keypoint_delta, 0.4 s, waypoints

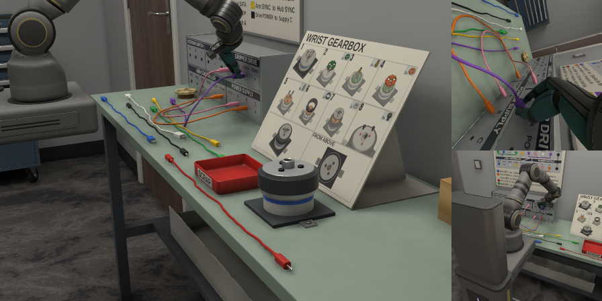R 21 290 1636, 40 89 23, -39 -7 92, 4, tips 15 28 104, 14 51 105, 6 38 53. Base. Camera 1224, -1 30 96, 100 4 0

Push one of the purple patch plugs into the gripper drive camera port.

R504500501499499504503500496t501526489i504474488m500500500 B500500500
